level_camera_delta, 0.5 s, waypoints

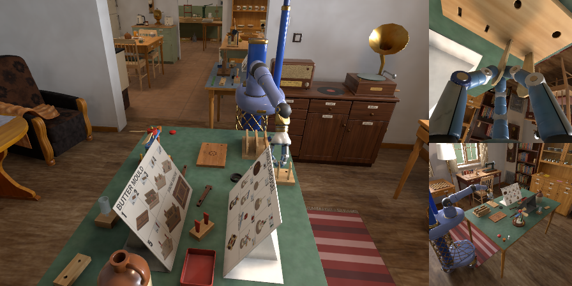R 316 699 1048, -5 87 -50, 100 0 -10, 7, tips 0 -13 147, 9 5 147, -11 6 147. Base. Camera 801, 1 49 87, 100 -1 0

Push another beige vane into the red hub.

R500500500500500500493t500508497i489494494m512493495 B500500500
